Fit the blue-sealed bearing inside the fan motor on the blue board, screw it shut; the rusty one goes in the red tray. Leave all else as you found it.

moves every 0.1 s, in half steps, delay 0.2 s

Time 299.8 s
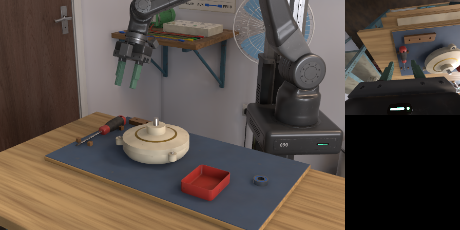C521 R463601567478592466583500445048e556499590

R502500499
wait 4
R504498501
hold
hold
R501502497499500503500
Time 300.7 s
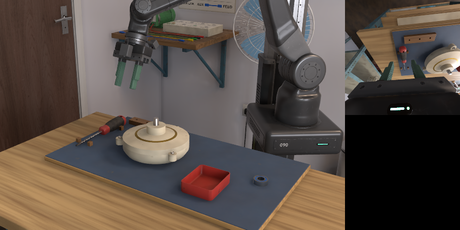C521 R463601567478592466583500445048e556499590

R494524483493500505500
R485546469488500509500
R481558464486500509500
R481556464484500510500
R481554464485500512500
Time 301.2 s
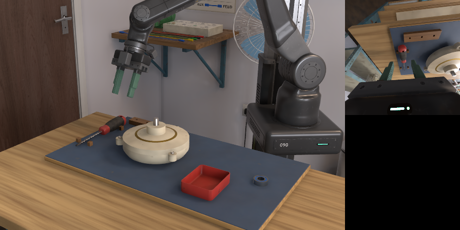C521 R461608563474588461583500445048e553500589

R483554466485500512500
R484552467488500509500
R484546472489500506500
R487538475
R491530482
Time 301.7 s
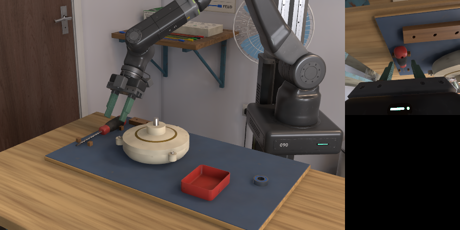C521 R456622554467581451583500445048e542508586

R497516491
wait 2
R502500499500500500460
R502500499500500500460
R502500499500500500460
hold
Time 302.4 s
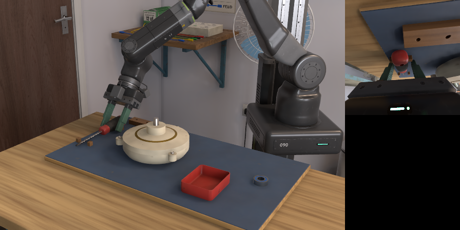C521 R453628550466579449583500445048e537513584

R502500499500500500460
hold
R501500497
R495498487
R487498477
R484498472
